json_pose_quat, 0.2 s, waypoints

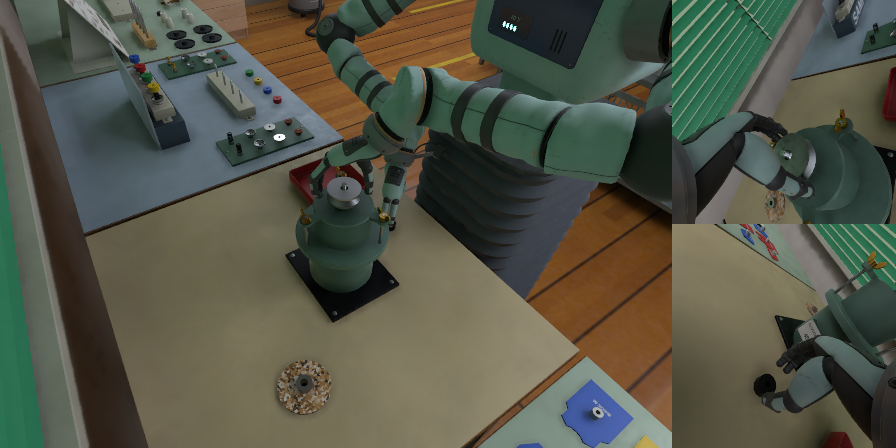R 300 -45 40, -1 0 -100, 82 57 -1, 38, tips 13 14 104, 20 64 105, 5 65 105. L 463 1 227, 0 0 -100, -86 50 0, 70, tips 13 2 105, 20 -80 106, 5 -80 105. Base. Camera 761 421 686, -38 -57 -73, -84 54 2
{"right": {"position": [0.300, -0.045, 0.040], "rotation": [0.003, -0.463, -0.886, 0.002], "gripper": 0.038, "thumb": [0.013, 0.014, 0.104], "index": [0.020, 0.064, 0.105], "middle": [0.005, 0.065, 0.105]}, "left": {"position": [0.463, 0.001, 0.227], "rotation": [0.002, -0.499, 0.867, 0.000], "gripper": 0.070, "thumb": [0.013, 0.002, 0.105], "index": [0.020, -0.080, 0.106], "middle": [0.005, -0.080, 0.105]}, "base": [0.000, 0.000, 0.000]}

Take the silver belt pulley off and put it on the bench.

{"left": {"position": [0.463, 0.000, 0.227], "rotation": [0.003, -0.499, 0.867, -0.001], "gripper": 0.063, "thumb": [0.013, -0.002, 0.105], "index": [0.020, -0.076, 0.106], "middle": [0.005, -0.075, 0.105]}}
